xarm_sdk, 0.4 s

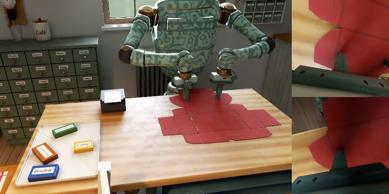R 415 -93 16, 2 10 -99, 1 100 10, 0. L 416 82 16, 1 -10 -99, -2 -99 10, 0. Base. Camera 1484 -468 593, -88 13 -45, 16 99 -2
right.set_servo_cartesian([415.3, -93.1, 15.6, 174.3, 1.1, 179.5])
right.set_gripper_position(0)
left.set_servo_cartesian([415.7, 82.2, 15.8, 174.1, -0.7, -1.3])
left.set_gripper_position(0)
base.move(0.0, 0.0, 0.0)

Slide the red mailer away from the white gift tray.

right.set_servo_cartesian([411.5, -90.9, 12.2, 174.0, 0.5, 179.5])
left.set_servo_cartesian([412.4, 85.1, 12.0, 174.1, -0.3, -1.3])
base.move(-0.1, -0.1, 0.0)
